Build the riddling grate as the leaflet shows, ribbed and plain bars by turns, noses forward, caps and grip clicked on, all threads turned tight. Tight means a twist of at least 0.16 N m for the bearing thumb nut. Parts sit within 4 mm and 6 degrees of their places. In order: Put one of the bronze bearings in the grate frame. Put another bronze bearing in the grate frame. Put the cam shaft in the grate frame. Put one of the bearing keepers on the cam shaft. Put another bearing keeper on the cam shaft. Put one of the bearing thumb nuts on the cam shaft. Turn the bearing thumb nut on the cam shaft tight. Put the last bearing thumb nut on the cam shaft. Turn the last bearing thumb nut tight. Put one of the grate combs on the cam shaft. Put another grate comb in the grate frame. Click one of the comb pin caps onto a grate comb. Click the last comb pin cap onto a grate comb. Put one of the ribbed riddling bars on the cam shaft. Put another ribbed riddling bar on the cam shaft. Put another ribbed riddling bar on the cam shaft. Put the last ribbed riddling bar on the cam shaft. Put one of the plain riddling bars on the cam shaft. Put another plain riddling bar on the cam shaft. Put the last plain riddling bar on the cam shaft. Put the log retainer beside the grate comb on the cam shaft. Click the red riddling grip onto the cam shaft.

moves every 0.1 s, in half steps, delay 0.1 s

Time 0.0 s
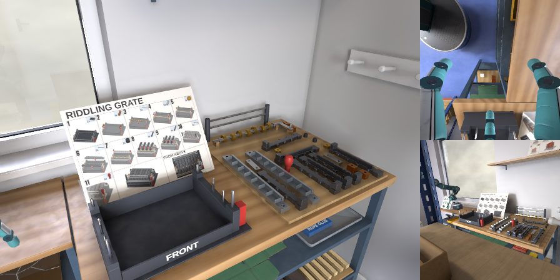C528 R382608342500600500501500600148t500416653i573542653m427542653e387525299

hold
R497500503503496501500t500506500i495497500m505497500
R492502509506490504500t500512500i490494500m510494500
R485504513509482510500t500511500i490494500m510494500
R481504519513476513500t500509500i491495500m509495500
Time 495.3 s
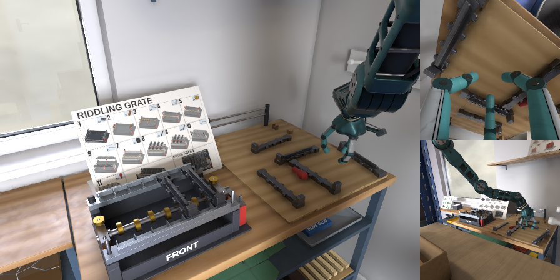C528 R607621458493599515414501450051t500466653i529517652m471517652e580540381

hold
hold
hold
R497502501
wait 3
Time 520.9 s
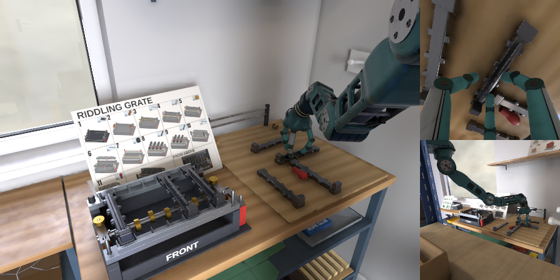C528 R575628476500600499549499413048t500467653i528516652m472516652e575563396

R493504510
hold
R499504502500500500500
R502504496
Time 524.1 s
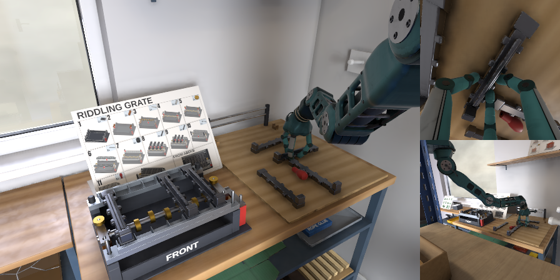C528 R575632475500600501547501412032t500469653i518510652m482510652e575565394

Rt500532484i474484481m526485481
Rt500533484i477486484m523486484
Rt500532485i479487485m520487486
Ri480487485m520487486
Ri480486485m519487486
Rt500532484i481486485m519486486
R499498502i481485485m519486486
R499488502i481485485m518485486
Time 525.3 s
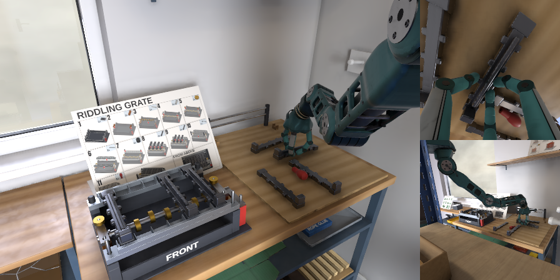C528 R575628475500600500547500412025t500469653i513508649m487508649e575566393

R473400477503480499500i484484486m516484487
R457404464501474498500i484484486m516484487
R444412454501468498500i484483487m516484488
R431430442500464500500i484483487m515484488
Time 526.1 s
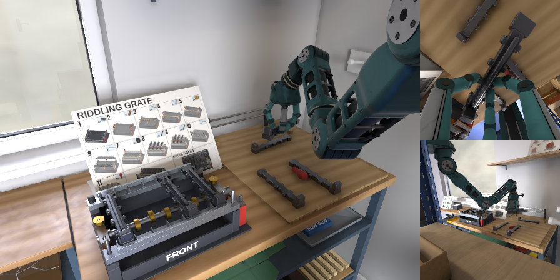C528 R555598458500600502576501435025t500469653i513508649m487508649e567572387

R413476428500464500500i486483488m513483489
R413480428500464500500i486482488m513483489
R412484425500464500500i487482488m513483489
R414488426500464500500i487482488m512483489
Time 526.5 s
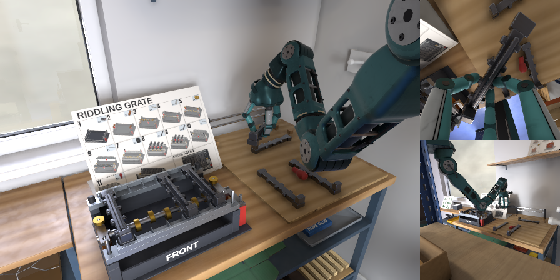C528 R537593444501600503590500457025t500469653i513508649m487508649e560575382

R414492426500464500500i487482488m512482489
R412494425502462501500t500534482i488482488m512482489
R414496426502464501500i488482488m511482489
R413498428501464503500i488482488m511482490
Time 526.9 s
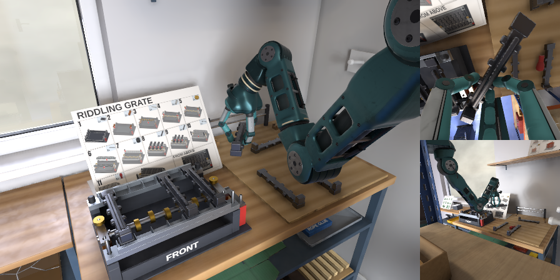C528 R520592429501600504598500482025t500469653i513508649m487508649e552578376

R413498428499464502500i489481488m510482490
R413498428502464501500i489481489m510482490
R416500427502464501500i489481489m510482490
R416502427501466503500i490481489m509482491
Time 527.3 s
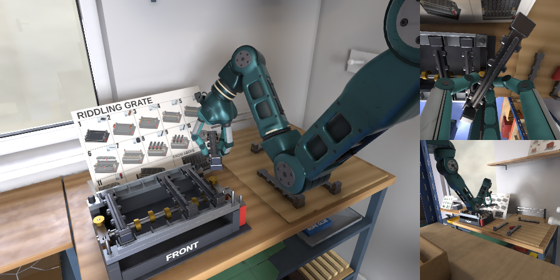C528 R501593414500600504600500508025t500469653i513508649m487508649e545579370

R416504427501466503500i490481489m509482491
R415506429501464503500i490481489m509481491
R417510430501464503500i491481490m508481491
R418514432501470503500t500535482i491481490m508481492
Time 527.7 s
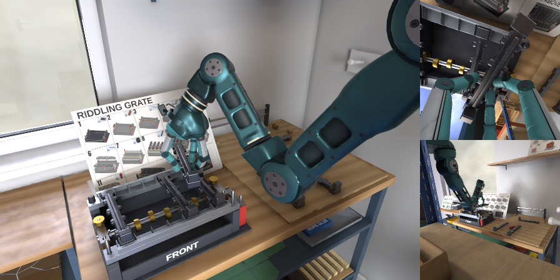C528 R484595399498600505594500533025t500469653i513508649m487508649e537579365

R425520435501476503500i491480490m508481492
R441526449500486500500i492480490m508481492
R456532461500492500500i492480490m508481492
R473530477i492480490m508481491
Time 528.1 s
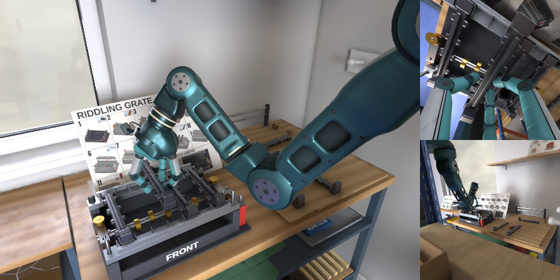C528 R468600386497600505587500549025t500469653i513508649m487508649e530578360

R489526489t500535481i492480490m508481491
R499514497i492480490m508481491
Ri492480490m507481491
Ri492480490m507481491
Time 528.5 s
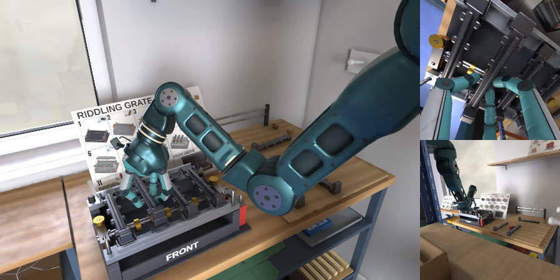C528 R464606383498600505586500550025t500469653i513508649m487508649e530579357

R501494498501500503500i492480490m507481491
Ri492480490m507481492
Ri492480490m507481492
Ri492480490m507481492
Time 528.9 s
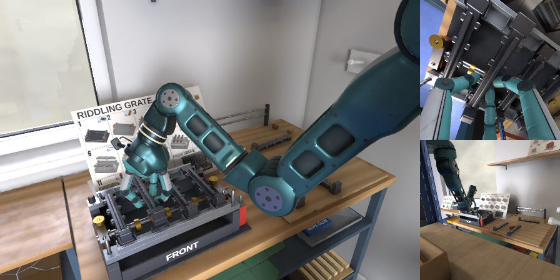C528 R464606383497600505586500550025t500469653i513508649m486508649e531579357

Ri492480490m507481492
Ri492480490m507481492
R502494501i492480490m507481492
Ri492480490m507481492
Ri492480490m507481492
Ri492480490m507481492
Ri492480490m507481492
R501498498501500503500i492480490m507481492
R503500499503500503500i492481490m507481492
R502504501505500504500i492481490m507481492
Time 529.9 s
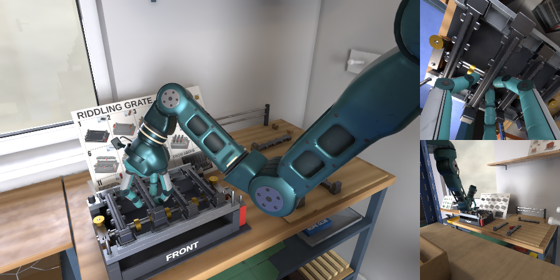C528 R464606383496600506586501550025t500469653i513508649m486508649e531579357

R502504501507500505500i492481490m507482492
R503506499i492481490m507482492
R502504496i492480490m507482492
R502504496i492481490m507482492
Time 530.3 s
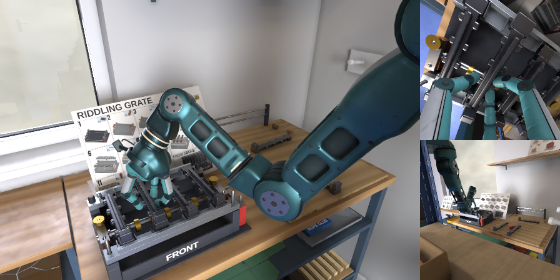C528 R464608383494599509586501550025t500469653i513508649m486508649e533580355

R504506495i492481490m507482492
R503506497i492481490m507481492
R503506499i492480490m507482492
R500506500i492480490m507482492
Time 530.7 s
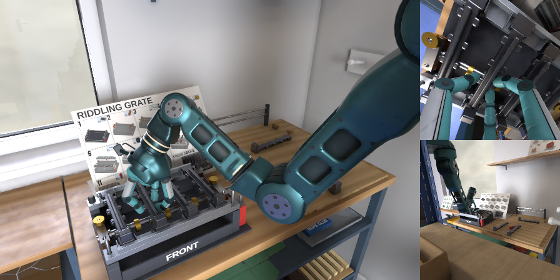C528 R464610382494599509586501550025t500469653i513508649m486508649e534581354

R500506500i492480490m507482492
R500506500i492480490m507481492
R502506501i492480490m507481492
R502504501i492480490m507481492
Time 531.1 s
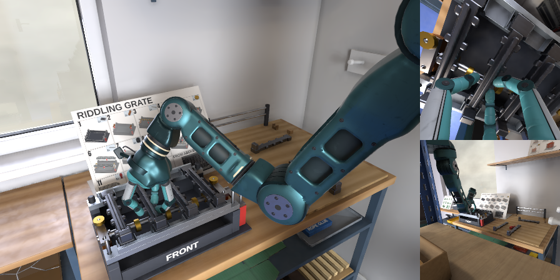C528 R464612382494599508586501550025t500469653i513508649m486508649e534581354

Ri492480490m507482492
Ri492480490m507482492
Ri492480490m507482492
Rt500535481i492480491m507482493
R500496500i492480491m507482493
Ri492480491m507482493
Ri492480490m507482492
Ri492480490m507482492
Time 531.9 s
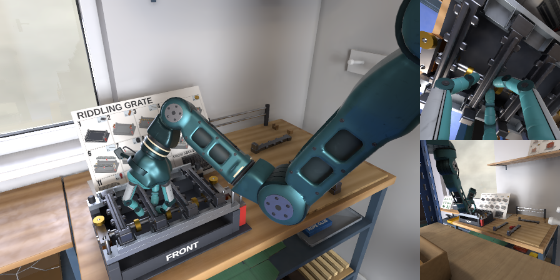C528 R464612382494599508586501550025t500469653i513508649m486508649e534582354

R500496500i492480490m507482492
Ri492480490m507482492
Ri492480490m507482492
Ri492480490m507482492
Ri492480490m507482492
Ri492480490m507482492
Ri492480490m507482492
Ri492480490m507482492
R500500500500500500500t500529486i492485492m507487494
Rt500512496i497494498m503495498
Rt500499500i501500500m499500500
Rt500499500i501501500m499501500
Rt500499500i502501500m498501500
R501500498t500499500i502501500m498501500
Rt500498499i503502500m497502500
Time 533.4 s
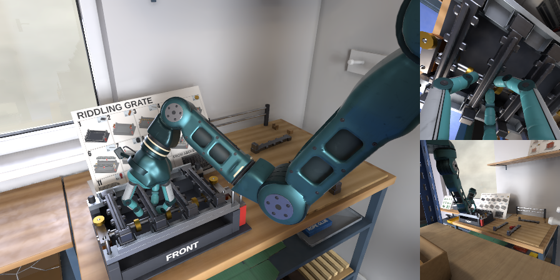C528 R464612383494599508586501550029t500466653i515509650m485509649e534581354

Ri503502500m497502500
hold
Rt500501500
Rt500503501i506504502m494503502
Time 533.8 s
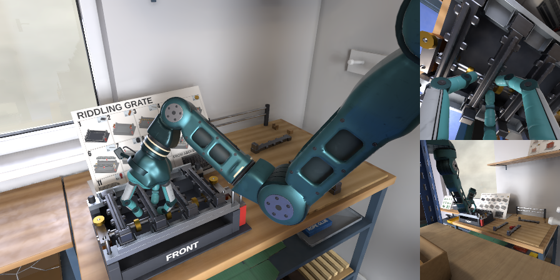C528 R464612382494599508586501550035t500464652i518511650m482511649e534582354

R500492500t500504500i507504502m493504502
R500484500t500503500i507504502m493504502
R502478501
R503478499t500502500m498501501
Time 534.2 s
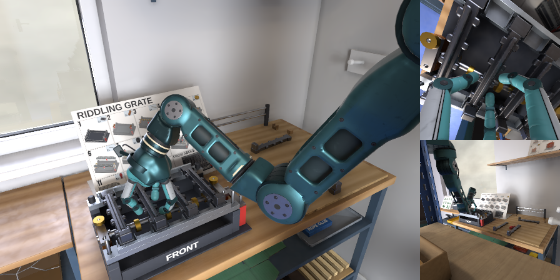C528 R464610382494599508586501550044t500467653i525514652m475514651e534581354

R503484499
Rm499501501
Ri501501501
hold
Ri501501500
hold
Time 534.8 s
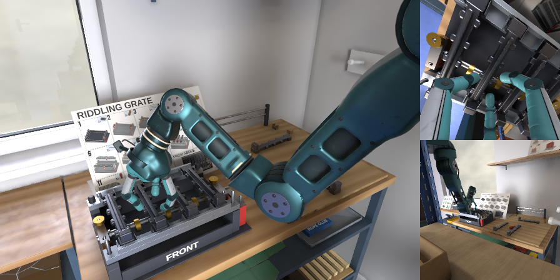C528 R465607382494599508586501550046t500469653i527516652m473515652e533581355

hold
R497502501
hold
R500500500
Rm499500500
hold
R500496500
R500486500e500486500
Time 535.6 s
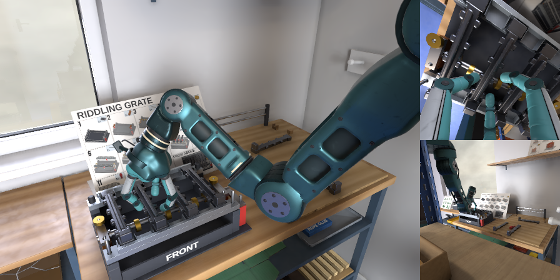C528 R465608382494599508586501550046t500469653i527516652m473516652e533581355

R500468500e501468498
R500452500e500454500
R500444500e497452501
R500448500e497454501
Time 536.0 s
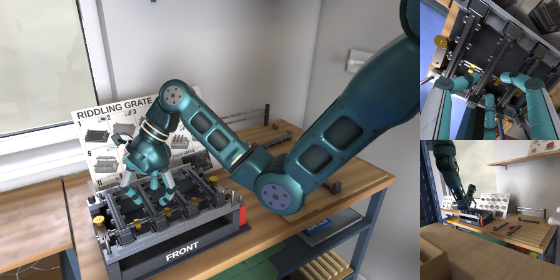C528 R465602382494599508586501550046t500469653i527516652m473516652e533575355

R500454500e500456500
R500458500e500456500
R500460500e503458499
R500472500e506462496
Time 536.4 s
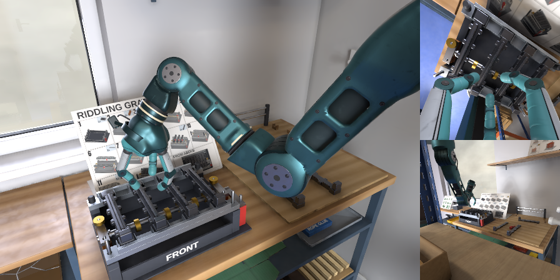C528 R464591382494599508586501550046t500469653i527516652m473516652e532566355

hold
hold
hold
hold
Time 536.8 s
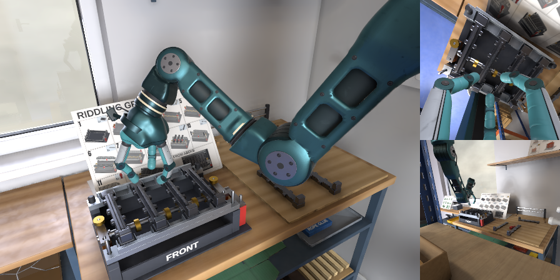C528 R465588382494599508586501550046t500469653i527516652m473516652e533561355

hold
R514492508t500497500i502501500m498501500
R530484515502500501500
R550484526501500503500i502501500m498501500
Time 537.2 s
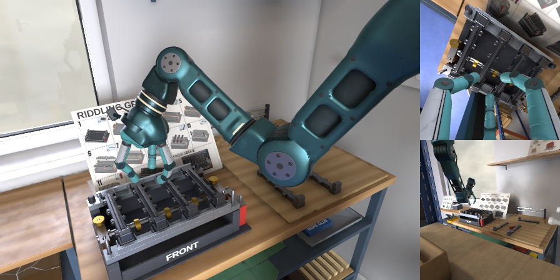C528 R465587383494599508586501550047t500468653i527516652m472516652e533561355

R564488534501502503500
R580492543501502503500
R592494548503502503500
R600496551506502507500
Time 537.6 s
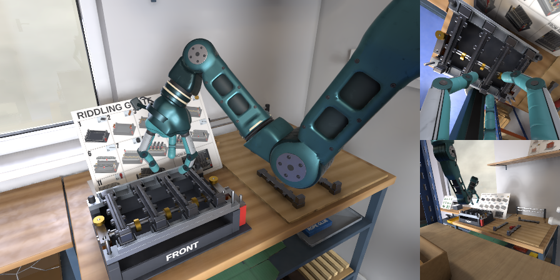C528 R478585389492599510587503550051t500466653i529517652m471517652e540563356

R602498552511502509500
R600500551515502511500
R601500550519502511500
R601502550522502509500
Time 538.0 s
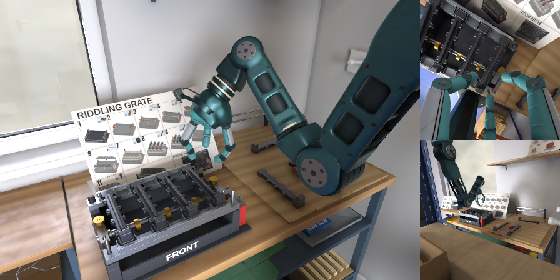C528 R499584400485597517587505549052t500466653i529517652m471517652e553567354

R600504551525504508500
R598508551526504505500
R598514551526504500500
R596526550520506493500
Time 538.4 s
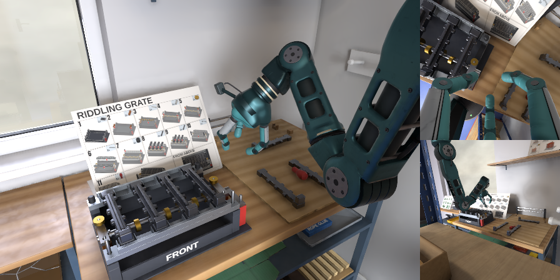C528 R519585411478592533588503548052t500466653i529517652m471517652e563569348

R593536551514506488500
R587548550506506485500
R580560547498506484500
R570574541485506485500
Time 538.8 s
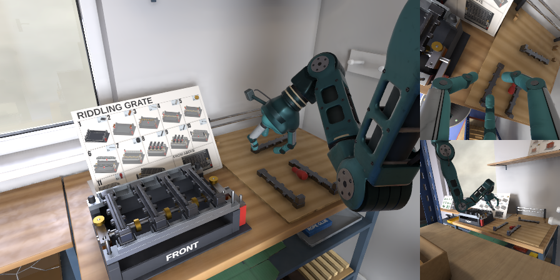C528 R539592422485589543589494545052t500466653i529517652m471517652e566570346

R556584533474504484500
R539590525462502486500
R524586519455502489500
R512566514457502493500
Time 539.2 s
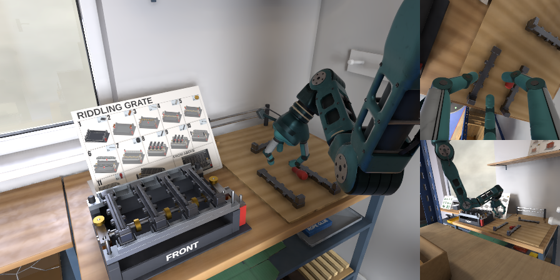C528 R552609428495596528590492544052t500466653i529517652m471517652e568567356

R504548506466500494500
R500534500478500495500
R500524500488500497500
R500512500494500499500
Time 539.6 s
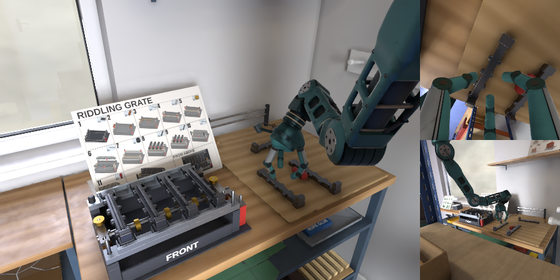C528 R553621430499600503590499545052t500466653i529517652m471517652e568563370

R500504500
hold
hold
R498508499
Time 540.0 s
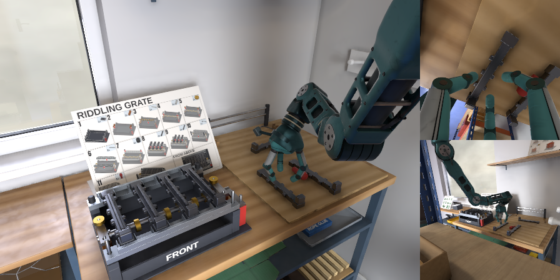C528 R553622429500600500590500545052t500466653i529517652m471517652e568562372

R499516497
R499522497
R498524499503500499500
R500520500
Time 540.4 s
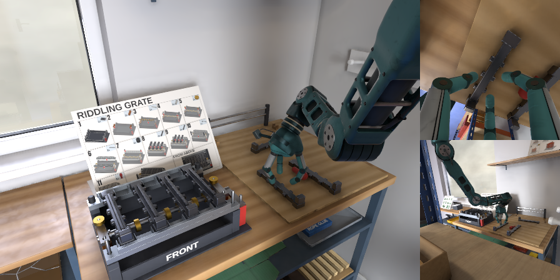C528 R553625429500600500590500545052t500466653i529517652m471517652e568562371

R500514500
R500506500
hold
hold
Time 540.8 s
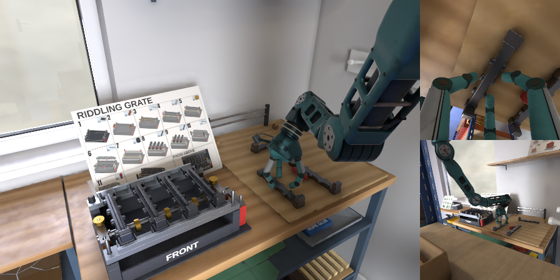C528 R553628429500600501590499544052t500466653i529517652m471517652e567562371

R500508500497500501500
R501516498
R500518500
R498518499
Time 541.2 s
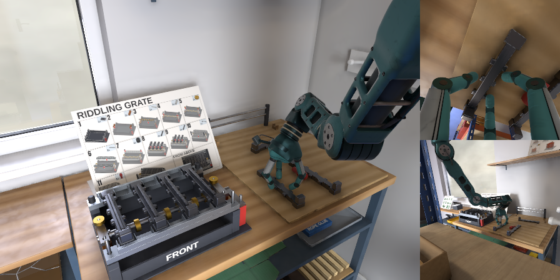C528 R553630429500600500590500544051t500466653i529517652m471517652e568561372

hold
R499506497i501501501m498501501
hold
Rt500506500i496498501m504498501
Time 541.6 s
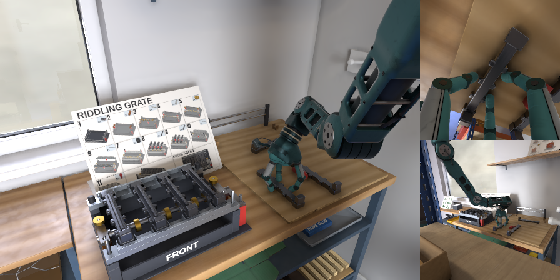C528 R553632429500600500590500545051t500466653i529517652m471517652e567561373

R498500499t500512500i490494500m509495500
Rt500512500i489493500m511494500
Rt500499499i488493499m512493499
Rt500508497i494496497m507496497
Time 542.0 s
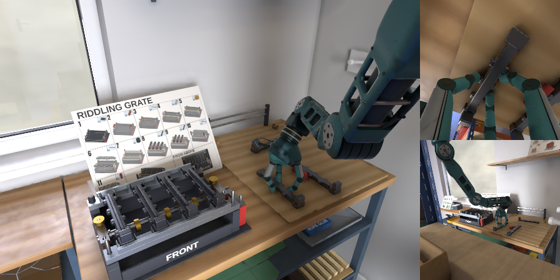C528 R553632429500600500589500545040t500470654i523513653m475514653e567561372

Rt500519492i483490490m516491490
Rt500530486i474485481m525486482
Rt500532484i472483479m527484481
Rm525485482
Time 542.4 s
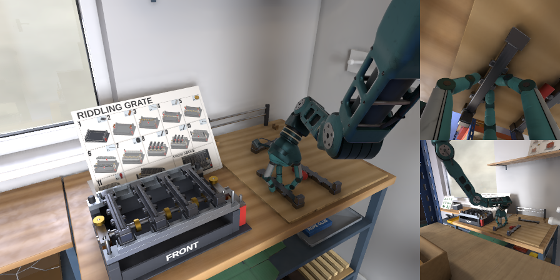C528 R553632429500600500590500545028t500470653i516509650m484509650e567561372

Ri477486483m522487484
hold
hold
R500486500
R500472500
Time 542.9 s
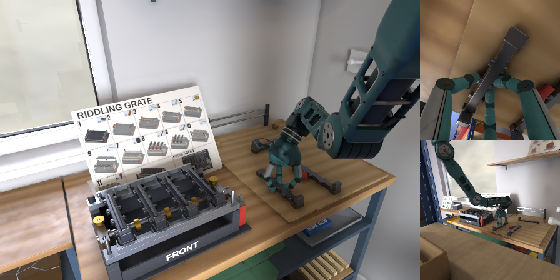C528 R553632429500600499590501545025t500469653i513508649m487508649e568561373

R499456502506500501500i478486484m520487485
R497440501514500502500i479486484m520487485
R489422504524500504500i479486484m520487485
R480408511530500506500i479486484m520486485
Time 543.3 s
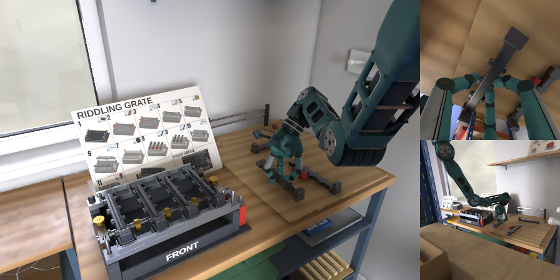C528 R552623430499600507590498544025t500469653i513508649m487508649e567563369

R468402519530500506500i479485484m520486485
R458404528527498507500i479485484m520486485
R448408534525498508500i479485484m520486485
R443412536520498509500i480485484m519486485
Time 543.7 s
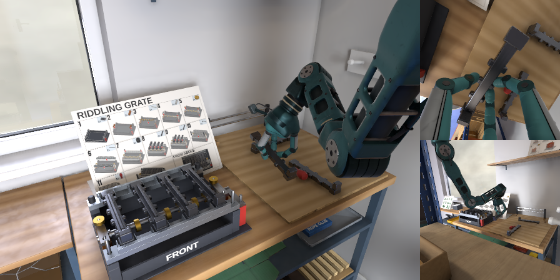C528 R545603435494596527589493544025t500469653i513508649m487508649e566565363

R435418535511498509500i480485484m519485485
R428422532505498509500i480485484m519485485
R420430529499498506500i480484484m519485485
R413438526498498506500t500534483i480484484m519485485
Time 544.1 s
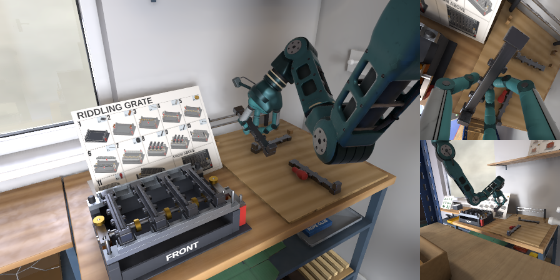C528 R531587442488593534589495545025t500469653i513508649m487508649e562562370

R403450519490498502500i480484484m519485485
R397462512483498499500i481484484m519485485
R393478506479498498500i481484484m518484485
R392488499480498496500i481483484m518484485
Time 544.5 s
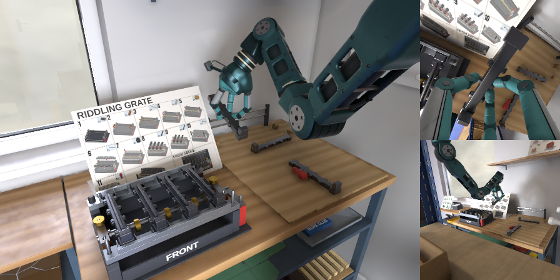C528 R510578446488596526589499546025t500469653i513508649m487508649e553554382

R392492488481498494500i481483484m518484485
R393492480481498494500i481483485m518484486
R398494465483498493500i481483485m518484486
R405496453487498494500i481483485m518484486
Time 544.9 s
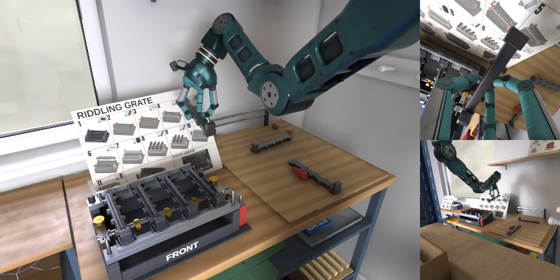C528 R488578443492599511588501547025t500469653i513508649m487508649e539544389

R415496435491498496500i482483485m517484486
R425494422493498497500i482483485m517484486
R439494409497498497500i482483485m517484486
R450496403498498499500i482483485m517484486
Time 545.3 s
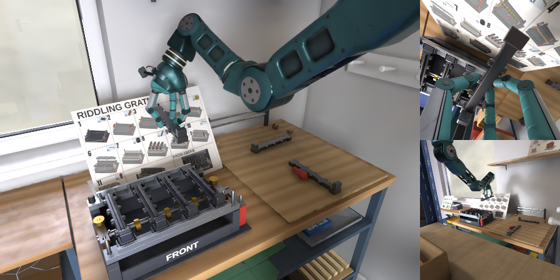C528 R470578429496600505588501548025t500469653i513508649m487508649e528540386

R457498397i482483485m517484486
R461496398500498500500i482483485m517484486
R464502397i483483485m517484486
R465510398i483483486m516484487
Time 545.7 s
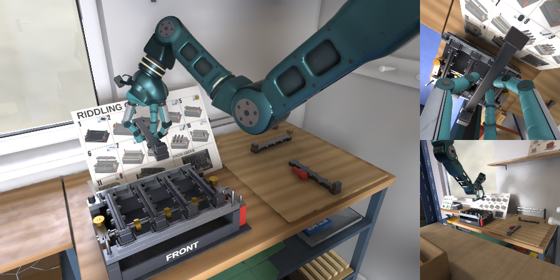C528 R461578408497600505587500549025t500469653i513508649m487508649e523546375

R467530403i483483486m516484487
R471548411499498502500i483483486m516484487
R481568429i483483486m516484487
R491576446i483482486m516484487
